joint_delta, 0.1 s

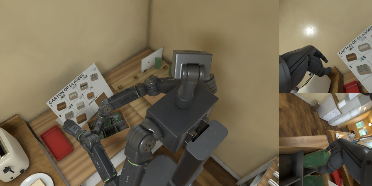R joints 58 -14 -89 57 82 -46 -62, 403 264 1003, 22 14 -97, -49 87 1, 35, tips 12 6 105, 13 70 106, 6 38 53, -8 36 47, -19 35 43. L joints -23 31 16 129 -3 -33 37, 473 378 1157, 69 14 -71, -69 -15 -71, 9, tips 13 -24 104, 13 -55 105, 6 -37 62, -9 -34 56, -18 -33 50. Torso joints 934. Base. Camera -174 449 2173, 44 -40 -81, -67 -74 0

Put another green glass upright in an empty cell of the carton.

R463479501433507520436485t500514499i501485498m500500500r500500500l500500500 L500500500500500500500499t500500500i500500500m500500500r500500500l499500499 B500500500
